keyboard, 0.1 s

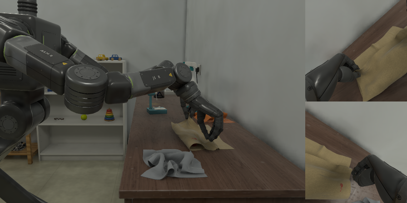R 189 256 774, 3 100 -1, 99 -3 -14, 0, tips 13 41 123, 22 50 125, 4 50 125, -12 50 122, -28 52 110. L 158 254 1033, 2 100 0, -100 2 3, 0, tips 15 -41 125, 21 -54 126, 3 -48 126, -13 -47 122, -27 -49 110. Base. Camera 1108, 0 18 98, 100 -1 0

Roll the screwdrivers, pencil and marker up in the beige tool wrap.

-
